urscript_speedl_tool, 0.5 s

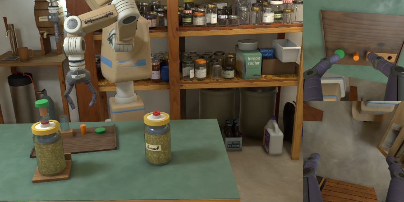R -558 370 2090, 0 100 0, 20 0 -98, 126, tips 0 -74 146, 0 74 147. L -299 504 1343, 1 100 -1, -98 0 -22, 53, tips 0 35 146, 0 -35 147. Base. Camera 668, -2 35 94, 100 5 0

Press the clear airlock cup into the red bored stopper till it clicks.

speedl(in_tool([-0.001, -0.001, 0.000, 0.00, 0.00, 0.00]), a=5) # right
rq_move(0) # right
set_thumb([0.000, 0.000, 0.000]) # right
set_index([0.000, 0.000, 0.000]) # right
speedl(in_tool([-0.128, 0.137, 0.065, 0.01, 0.00, 0.00]), a=5) # left
rq_move(148) # left
set_thumb([0.000, 0.000, 0.000]) # left
set_index([0.000, 0.000, 0.000]) # left
set_base([0.000, 0.000, 0.000])
